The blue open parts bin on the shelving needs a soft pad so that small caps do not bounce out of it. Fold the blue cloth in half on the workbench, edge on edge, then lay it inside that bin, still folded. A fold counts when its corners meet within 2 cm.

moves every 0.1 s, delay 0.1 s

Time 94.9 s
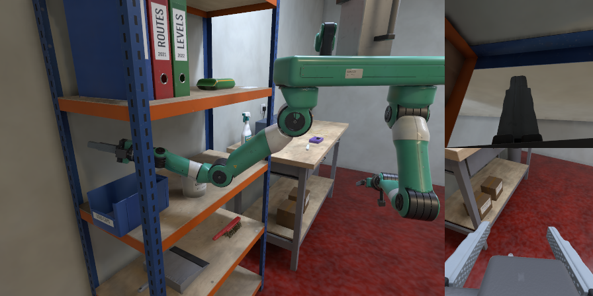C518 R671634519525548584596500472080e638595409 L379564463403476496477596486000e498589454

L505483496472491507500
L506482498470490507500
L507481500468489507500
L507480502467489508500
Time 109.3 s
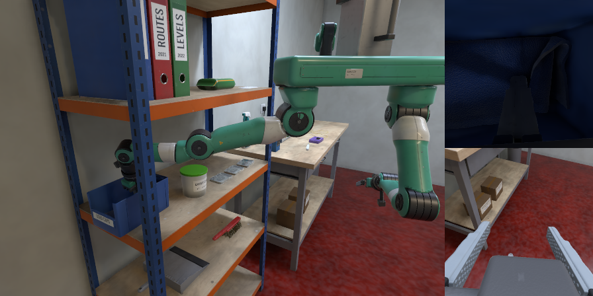C518 R671634519525548584596500472080e638595409 L422625463501594533551471581000e481558442

L518500507500505494500
L518499506501506494500
L518498506501506494500
L517498505502506494500
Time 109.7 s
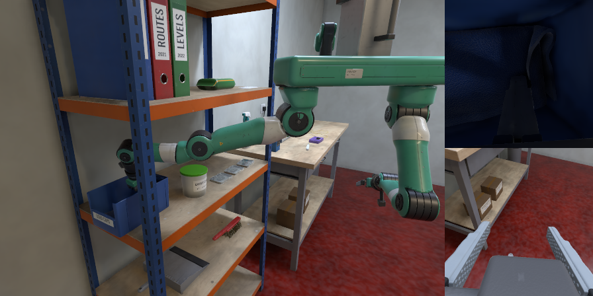C518 R671634519525548584596500472080e638595409 L428625465509594533554467578000e481561443

L515499505502505495500
L511499503502504496500
L506499502
hold
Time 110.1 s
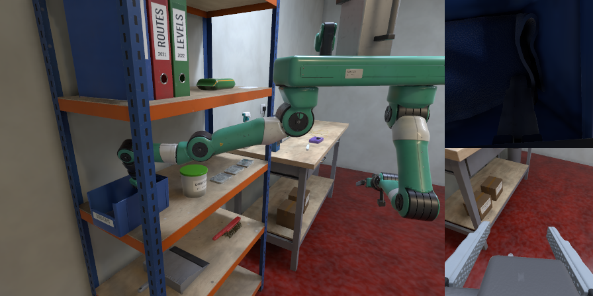C518 R671634519525548584596500472080e638595409 L433625466516592534556463574000e481561444

hold
hold
L498500500500499500500
L496500500499497501500
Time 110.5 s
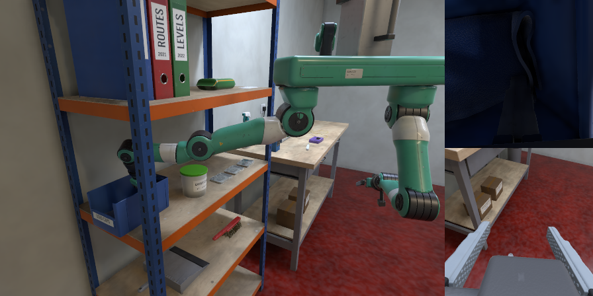C518 R671634519525548584596500472080e638595409 L433624467517592535556462574000e481560444

L491501500498494502500
L488501500497491503500
L486502500497488503500
L486503499497487503500
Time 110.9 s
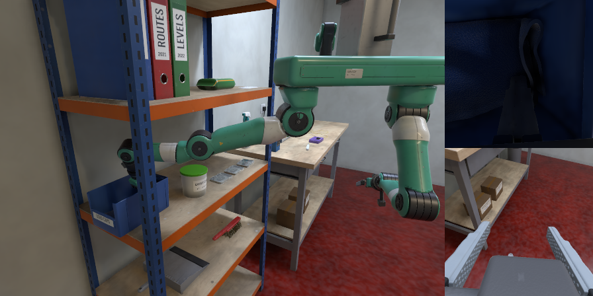C518 R671634519525548584596500472080e638595409 L430625466512593533551465578000e481560444

L488504499497489502500
L491503499498491502500
hold
hold
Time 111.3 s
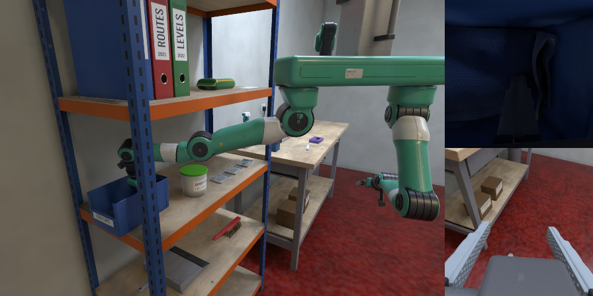C518 R671634519525548584596500472080e638595409 L426626466505595532541469586000e482562444

hold
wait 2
L500502500
L500503500
L500502500
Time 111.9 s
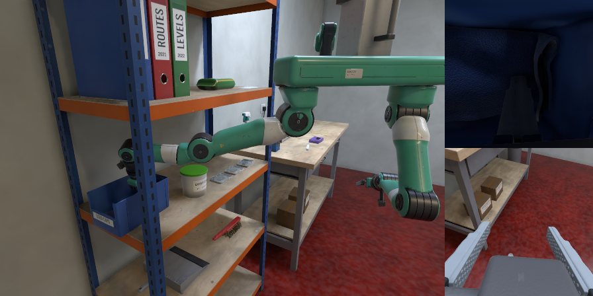C518 R671634519525548584596500472080e638595409 L426626466505595532541469586000e482563444

L500500500
hold
hold
L499501499
L499501498
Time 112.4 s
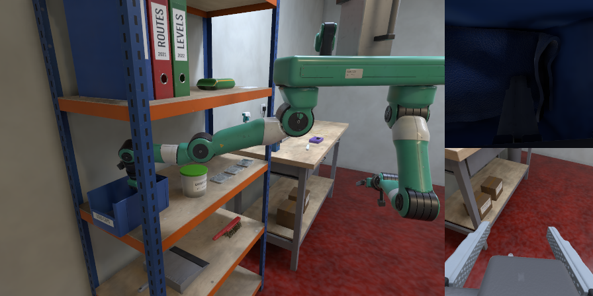C518 R671634519525548584596500472080e638595409 L426626466505595532541469586000e482562444

L498501497499500501500
L497500496
L497500495
L496500494500499501500
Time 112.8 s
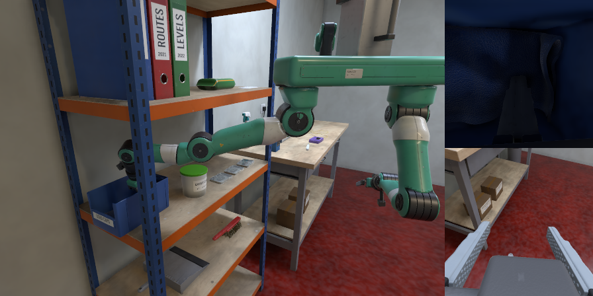C518 R671634519525548584596500472080e638595409 L425627465504595531541470586000e482561444

L496501494500499502500
L497501495
L498501496
L498500497
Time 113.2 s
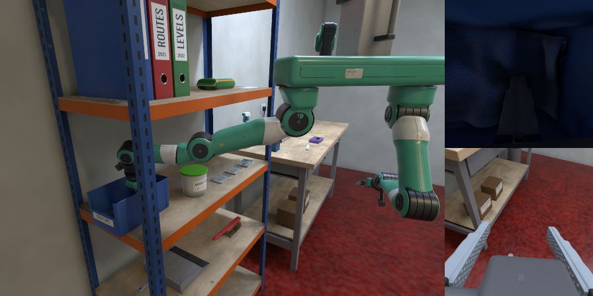C518 R671634519525548584596500472080e638595409 L424627463502595531541471586000e482562443

hold
hold
hold
L500498500500500501500
L500496500500501501500
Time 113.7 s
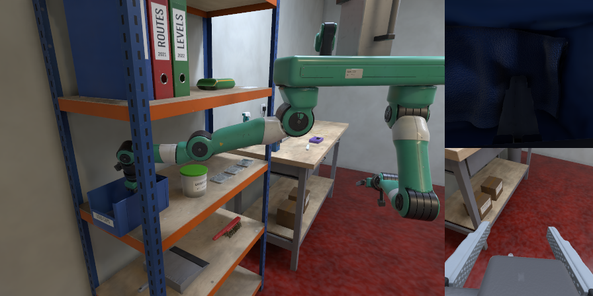C518 R671634519525548584596500472080e638595409 L424627463502595531541471586000e481561443

L500492501500502502500
L501488502500504504500
L501488502500509507500
L503491502499514509500
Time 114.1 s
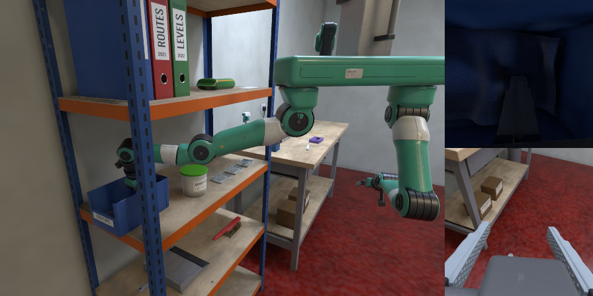C518 R671634519525548584596500471080e638595409 L424624463500595531545472585000e483567443

L503493502499517510500
L502494503499519511500
L502495503499519511500
L502495503499519511500
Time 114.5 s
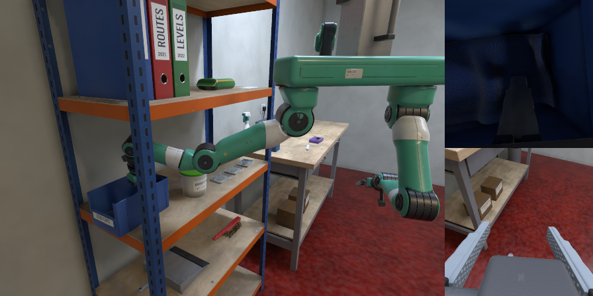C518 R671634519525548584596500471080e638595409 L424621463495595530561479576000e486572443

L502494503499519511500
L502494503499519511500
L502494503499519511500
L502495502499519511500
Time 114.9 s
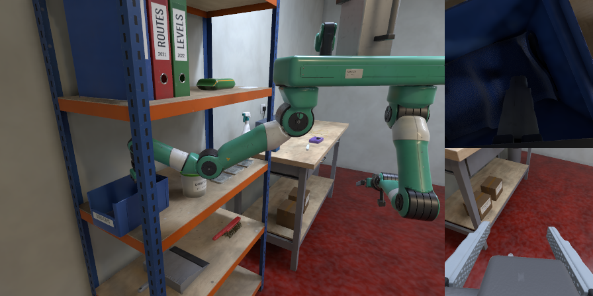C518 R671634519525548584596500471080e638595409 L425619465488594531581491558000e489578444

L502495502499519511500
L501495502499518511500
L501495503499515509500
L501496502499511507500
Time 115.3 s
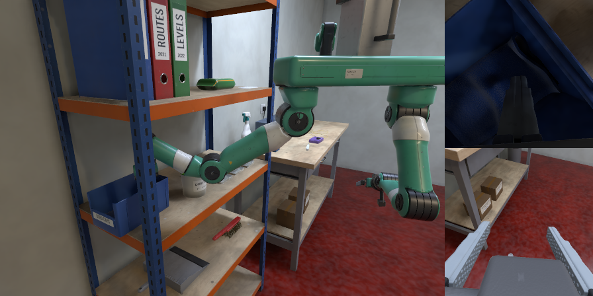C518 R671634519525548584596500471080e638595409 L426617465483593533591502541000e491581444

L501497501499507504500
hold
L500500500500501500500
hold
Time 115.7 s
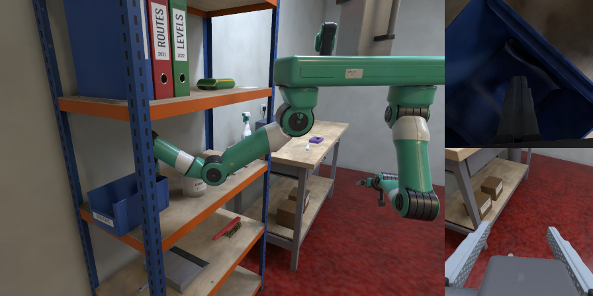C518 R671634519525548584596500472080e638595409 L426616466481592534595508531000e492582444

hold
L499498499501497500500
L497496498502494501500
L495493497504489503500
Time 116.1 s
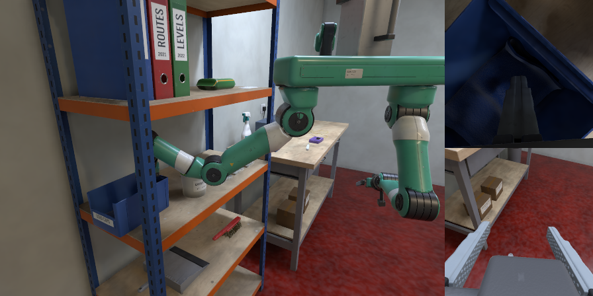C518 R671634519525548584596500472080e638595409 L425616466480592534594508533000e492582443

L494490496506485504510
L493486495508482504508
L493484494509481505522
L495482494510482505500
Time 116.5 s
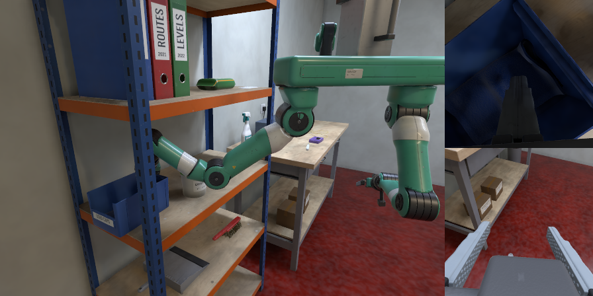C518 R671634519525548584596500471080e638595409 L423611464469588536585509552010e494586442

L497480495512482505530
L499478495513483505500
L501477495514484505540
L504476497515487506540
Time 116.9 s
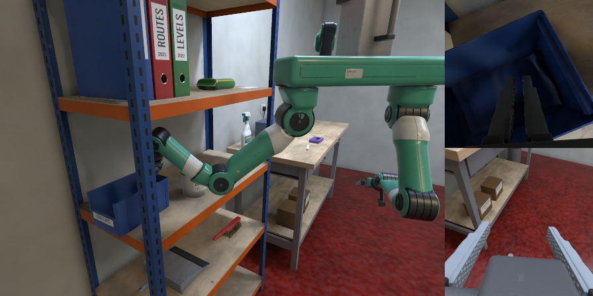C518 R671634519525548584596500471080e638595409 L423604462455580541572505569024e498590439

L507475497516489506540
L510475498516491505538
L511475498515493505530
L512479500512495504500
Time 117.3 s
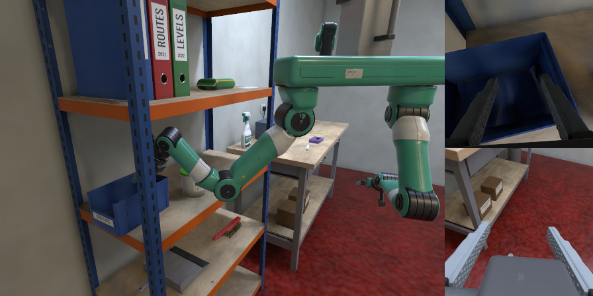C518 R671634519525548584596500471080e638595409 L426595461445568548563496578074e502594436

L511483500509497503500
L507490501506499502500
hold
hold
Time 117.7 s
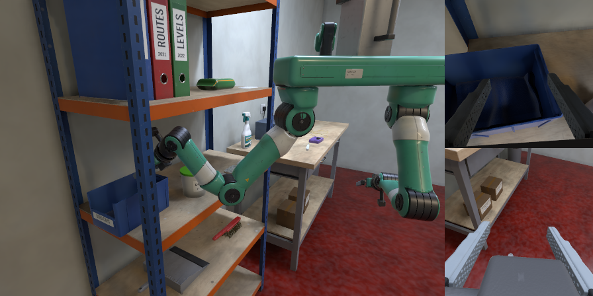C518 R671634519525548584596500471080e638595409 L428591461441562552561491579080e505596434

L500500500500500500500
hold
L501500500
L506498499501500500500
L514497497503499501500
L526494493505499502500
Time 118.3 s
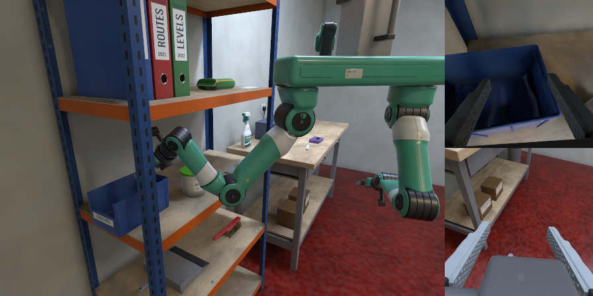C518 R671634519525548584596500472080e638595409 L430590461441561553561490579080e506597434

L537492490507499503500
L543490488508499504500
L544491489509499504500
L537492491507500503500
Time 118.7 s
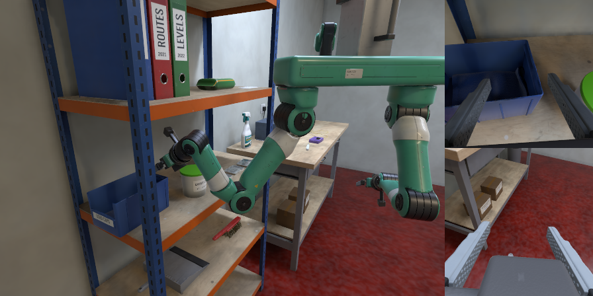C518 R671634519525548584596500471080e638595409 L444587457437553557560486579080e515603431

L527494494506500502500
L515496496
hold
hold
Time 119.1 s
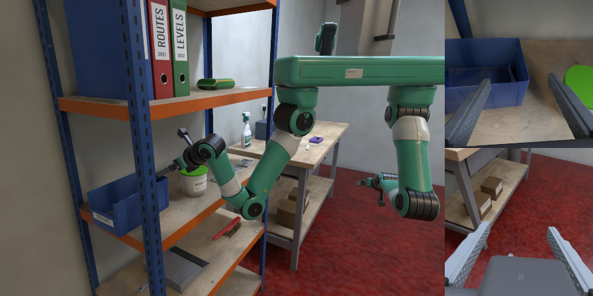C518 R671634519525548584596500471080e638595409 L451586456436549559560483578080e520605429

hold
L500500500
hold
hold
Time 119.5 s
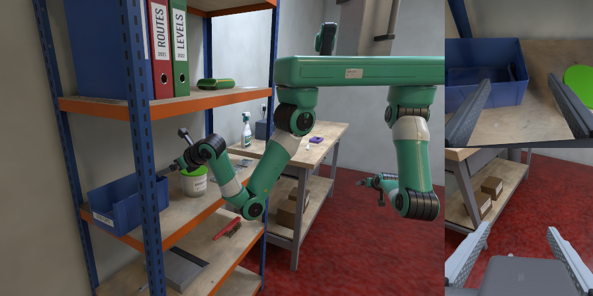C518 R671634519525548584596500472080e638595409 L451586456436549559560483578080e520605429

hold
hold
hold
hold
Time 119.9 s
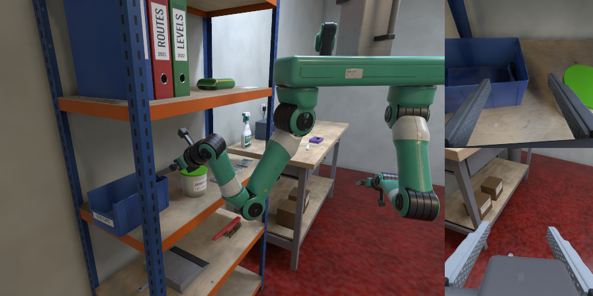C518 R671634519525548584596500472080e638595409 L451586456436549559560483578080e520605429

done
